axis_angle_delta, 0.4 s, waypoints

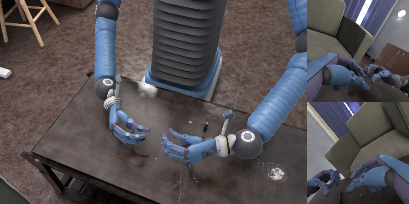R 786 64 93, 8 99 -13, 100 -8 0, 18, tips 15 25 144, 24 59 143, 7 59 142, -9 31 70. L 776 150 114, -30 -91 -29, -94 33 -4, 18, tips 15 -25 144, 24 -58 142, 7 -58 142, -9 -32 71. Camera 1203 262 807, -59 -23 -77, -37 93 0

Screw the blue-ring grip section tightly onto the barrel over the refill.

right position: -0.1 -0.3 0.2; rotation: 1.00 0.03 0.05 0.4; gripper: 1.9; thumb: 0.0 -0.1 -0.1; index: 0.1 0.0 0.0; middle: 0.0 0.0 0.0; ring: 0.0 0.0 0.0
left position: 0.0 2.7 -2.0; rotation: 0.77 -0.54 -0.36 28.0; gripper: 1.8; thumb: 0.0 0.0 0.0; index: 0.0 0.0 0.0; middle: 0.0 0.0 0.0; ring: 0.0 0.0 0.0
